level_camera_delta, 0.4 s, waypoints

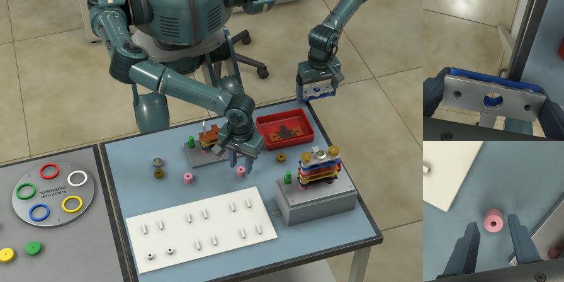R 32 1418 1204, 1 100 0, -87 1 49, 35. L 258 1430 1477, -1 100 0, -96 0 -28, 93. Base. Camera 1454, -2 74 67, 100 3 0

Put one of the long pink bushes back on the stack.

R500519500 L499499501500500500490 B500500500
